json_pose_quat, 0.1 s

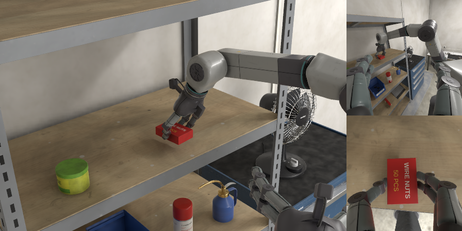R 598 -456 1455, 36 -30 -88, -61 -79 2, 54, tips 0 -40 145, 12 31 146, -12 31 146. L 350 80 1640, -8 -99 -7, -99 9 -15, 126, tips 0 75 145, 12 -74 147, -12 -74 147. Camera 481 660 2048, 10 -89 -44, -99 -10 -3
{"right": {"position": [0.598, -0.456, 1.455], "rotation": [0.085, 0.919, -0.312, 0.227], "gripper": 0.054, "thumb": [0.000, -0.040, 0.145], "index": [0.012, 0.031, 0.146], "middle": [-0.012, 0.031, 0.146]}, "left": {"position": [0.350, 0.080, 1.640], "rotation": [0.465, 0.455, -0.572, 0.500], "gripper": 0.126, "thumb": [0.000, 0.075, 0.145], "index": [0.012, -0.074, 0.147], "middle": [-0.012, -0.074, 0.147]}}

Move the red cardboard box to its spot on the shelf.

{"right": {"position": [0.559, -0.501, 1.454], "rotation": [0.085, 0.924, -0.297, 0.224], "gripper": 0.039, "thumb": [0.000, -0.018, 0.141], "index": [0.012, 0.014, 0.142], "middle": [-0.012, 0.016, 0.143]}, "left": {"rotation": [0.464, 0.455, -0.572, 0.500]}}
